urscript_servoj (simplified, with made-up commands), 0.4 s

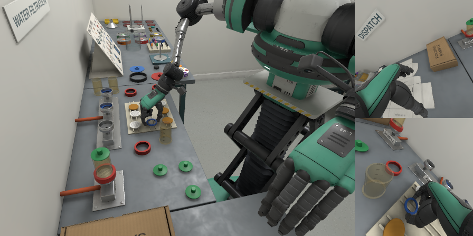R joints 13 81 -52 124 13 -46 79, 373 -313 24, 1 -1 -100, 100 -9 2, 26, tips 15 17 124, 15 73 125, 6 43 71, -10 40 63, -22 39 57. L joints 102 82 -93 130 66 -69 52, 440 270 287, 1 0 -100, -100 0 -1, 96, tips 15 12 123, 21 -106 124, 4 -106 125, -13 -107 122, -28 -104 102. Torso joints 326. Camera 714 330 585, -48 -64 -60, -82 57 3
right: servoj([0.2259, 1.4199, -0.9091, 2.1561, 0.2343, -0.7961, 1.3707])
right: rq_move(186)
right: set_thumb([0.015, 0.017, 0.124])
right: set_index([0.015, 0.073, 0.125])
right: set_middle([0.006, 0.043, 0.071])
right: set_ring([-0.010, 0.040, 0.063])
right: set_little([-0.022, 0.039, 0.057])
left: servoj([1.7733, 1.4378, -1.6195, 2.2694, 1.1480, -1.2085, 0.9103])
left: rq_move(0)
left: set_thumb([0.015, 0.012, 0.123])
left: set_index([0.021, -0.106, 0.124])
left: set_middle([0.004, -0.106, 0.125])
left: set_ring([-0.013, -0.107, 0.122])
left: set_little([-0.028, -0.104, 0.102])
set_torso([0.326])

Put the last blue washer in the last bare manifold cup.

right: servoj([0.2945, 1.4346, -0.8660, 2.1652, 0.3836, -0.8254, 1.2635])
right: rq_move(226)
right: set_thumb([0.015, 0.020, 0.124])
right: set_index([0.015, 0.070, 0.125])
right: set_little([-0.021, 0.039, 0.057])
left: servoj([1.7730, 1.4369, -1.6197, 2.2682, 1.1479, -1.2081, 0.9102])
